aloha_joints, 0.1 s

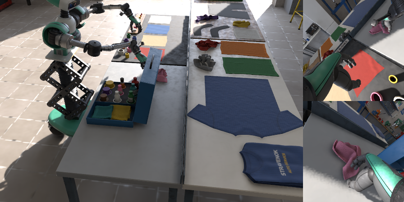R joints 84 8 -88 55 38 -77 86, 680 -59 849, 5 -4 -100, 86 -51 6, 39, tips 15 20 124, 24 74 126, 6 74 125, -10 40 66, -22 39 60. L joints 88 70 -70 106 79 -68 19, 546 283 1019, -1 0 -100, -96 29 1, 45, tips 15 -16 124, 23 -77 125, 6 -77 125, -10 -41 66, -21 -39 59. Torso joints 238. Base. Camera 992 -2096 2002, -10 81 -58, 99 13 0
[1.544, 1.226, -1.214, 1.844, 1.379, -1.178, 0.330, 0.47, 0.015, -0.016, 0.124, 0.023, -0.077, 0.125, 0.006, -0.077, 0.125, -0.010, -0.041, 0.066, -0.021, -0.039, 0.059, 1.464, 0.139, -1.540, 0.964, 0.660, -1.340, 1.505, 0.41, 0.015, 0.020, 0.124, 0.024, 0.074, 0.126, 0.006, 0.074, 0.125, -0.010, 0.040, 0.066, -0.022, 0.039, 0.060, 0.238, 0.000, 0.000, 0.000]

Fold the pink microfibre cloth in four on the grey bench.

[1.544, 1.226, -1.214, 1.844, 1.379, -1.178, 0.330, 0.47, 0.015, -0.017, 0.124, 0.023, -0.077, 0.125, 0.006, -0.076, 0.125, -0.010, -0.041, 0.066, -0.021, -0.039, 0.059, 1.450, 0.134, -1.543, 0.948, 0.650, -1.324, 1.509, 0.41, 0.015, 0.020, 0.124, 0.024, 0.075, 0.125, 0.006, 0.074, 0.126, -0.010, 0.040, 0.066, -0.021, 0.039, 0.059, 0.238, 0.000, 0.000, 0.000]
